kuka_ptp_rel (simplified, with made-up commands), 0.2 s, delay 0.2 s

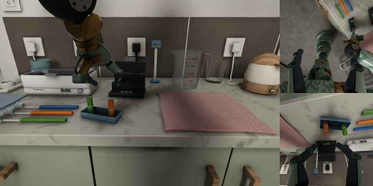R joints -50 139 36 131 66 -76 49, 368 -224 105, 36 -44 -82, 77 64 -1, 35, tips 0 -24 96, 0 23 97. L joints 138 10 -100 79 -48 97 -23, 357 -31 352, 0 0 -100, 0 -100 0, 83, tips 0 50 96, 0 -49 97. Torso joints 368. Camera 102 -66 196, 67 -65 -35, -70 -72 0

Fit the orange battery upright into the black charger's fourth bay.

R: PTP_REL {A1 -0.02, A2 0.11, A3 -0.01, A4 -0.15, A5 0.06, A6 0.09, A7 -0.04}
R: GRIP(35.6)
L: PTP_REL {A1 -0.04, A2 -0.02, A3 -0.01, A4 -0.08, A5 -0.02, A6 0.02, A7 -0.05}
